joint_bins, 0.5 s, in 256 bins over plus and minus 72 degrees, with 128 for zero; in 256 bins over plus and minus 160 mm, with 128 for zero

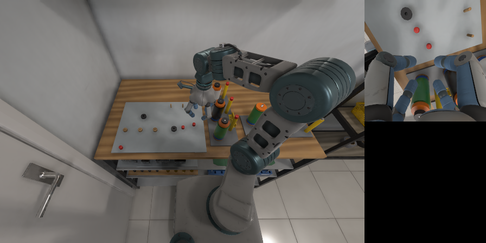R joints 23 -59 -6 120 1 66 98, 444 97 154, 0 -1 -100, 46 -89 1, 54, tips 0 -36 158, 36 0 157, 0 36 158, -36 0 157. Torso joints 545. Base. Head 2 55. Camera 12 166 686, 57 2 -82, 3 -100 0

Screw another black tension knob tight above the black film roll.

111 123 149 127 128 107 114 86 128 128 128 128 128 128 128 128 128 128 128 128 128 128 128 128 128 128
